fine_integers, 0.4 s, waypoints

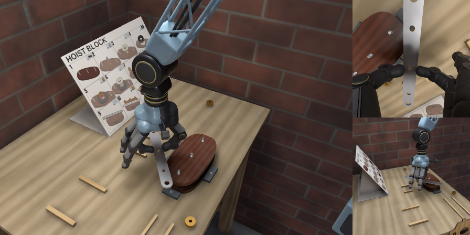R 631 268 85, 1 0 -100, 49 87 1, 21, tips 0 -25 159, 30 96 176, 0 19 161, -30 95 176. Camera 160 645 688, 56 -54 -63, -68 -73 2
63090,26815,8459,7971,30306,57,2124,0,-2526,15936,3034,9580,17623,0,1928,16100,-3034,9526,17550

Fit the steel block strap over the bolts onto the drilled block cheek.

59350,22289,9080,14313,27875,-3,658,0,-1265,15249,3034,9625,17577,0,-101,14904,-3034,9616,17534
